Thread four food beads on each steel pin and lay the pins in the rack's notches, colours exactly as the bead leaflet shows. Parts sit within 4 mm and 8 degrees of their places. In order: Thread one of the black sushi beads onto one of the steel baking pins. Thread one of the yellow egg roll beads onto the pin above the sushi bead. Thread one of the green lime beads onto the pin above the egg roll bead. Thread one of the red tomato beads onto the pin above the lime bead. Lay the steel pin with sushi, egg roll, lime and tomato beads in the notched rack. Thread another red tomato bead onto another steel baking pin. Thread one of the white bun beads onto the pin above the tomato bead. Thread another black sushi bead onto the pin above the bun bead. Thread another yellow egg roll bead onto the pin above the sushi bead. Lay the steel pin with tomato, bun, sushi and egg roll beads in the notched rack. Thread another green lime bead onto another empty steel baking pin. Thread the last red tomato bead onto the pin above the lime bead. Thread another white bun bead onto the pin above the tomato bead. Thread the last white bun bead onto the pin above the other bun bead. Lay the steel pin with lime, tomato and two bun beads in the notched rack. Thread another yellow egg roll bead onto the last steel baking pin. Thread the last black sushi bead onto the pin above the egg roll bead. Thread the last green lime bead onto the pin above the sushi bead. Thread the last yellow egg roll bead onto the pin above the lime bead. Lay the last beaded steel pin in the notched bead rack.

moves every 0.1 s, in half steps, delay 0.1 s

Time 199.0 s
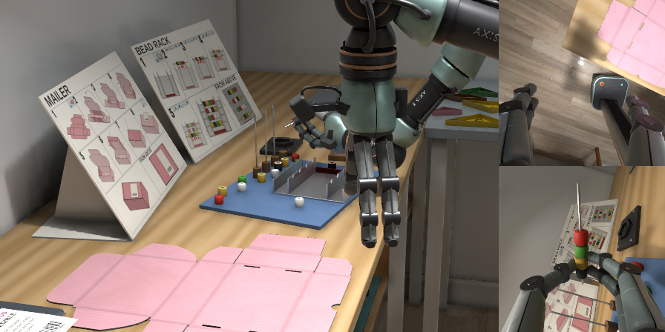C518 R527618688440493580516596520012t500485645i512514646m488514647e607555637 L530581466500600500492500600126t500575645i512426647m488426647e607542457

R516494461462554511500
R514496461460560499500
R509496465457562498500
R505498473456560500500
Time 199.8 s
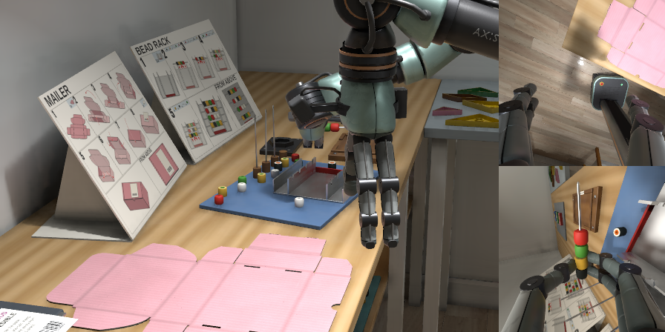C518 R532618675516547587490588454012t500485645i512514646m488514647e596557627 L530581466500600500492500600126t500575645i512426647m488426647e607542457

R502494495459558522500
R503494497461560528500
R504496499466560531500
R504496499469560534500
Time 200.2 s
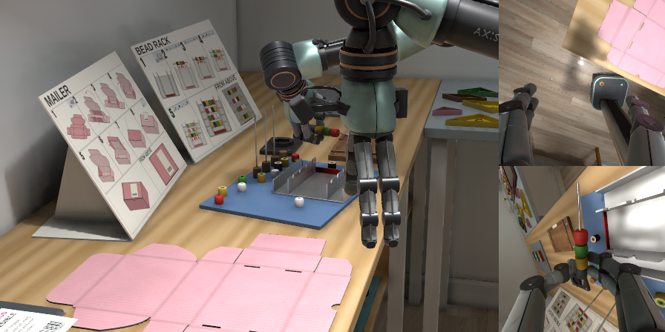C518 R533618672536574557453567443012t500485645i512514646m488514647e589555638 L530581466500600500492500600126t500575645i512426647m488426647e607542457

R506496498472560537500
R508498499476560540500
R508498499481560543500
R509498497485560543500
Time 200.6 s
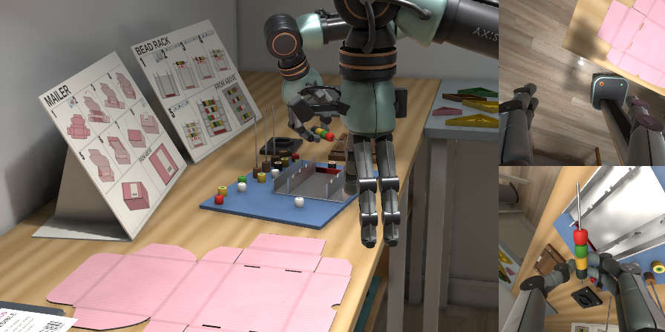C518 R533618670530592526416539461012t500485645i512514646m488514647e593550654 L530581466500600500492500600126t500575645i512426647m488426647e607542457

R511498494488562546500
R509500490495562546500
R509500489498562545500
R508500487504562543500
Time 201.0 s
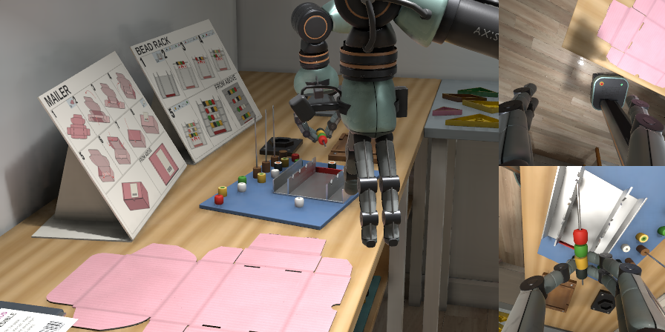C518 R534619667506599511400505503012t500485645i512514646m488514647e606542669 L530581466500600500492500600126t500575645i512426647m488426647e607542457

R509502482507562540500
R509504478511564538500
R508504474514566533500
R506504468515568525500
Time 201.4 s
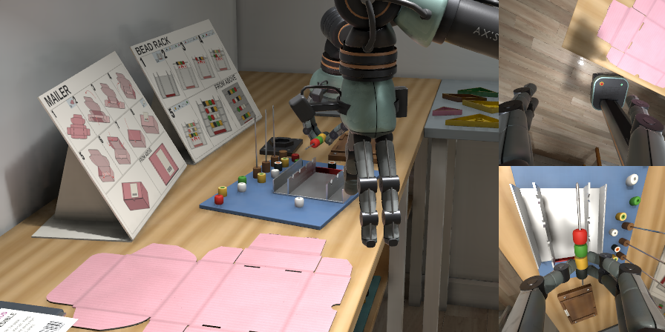C518 R535619663484597520415476547012t500485645i512514646m488514647e618540668 L530581466500600500492500600126t500575645i512426647m488426647e607542457

R504506463514572516500
R501506460506574506500
R501506460497572497500
R499508460487570492500
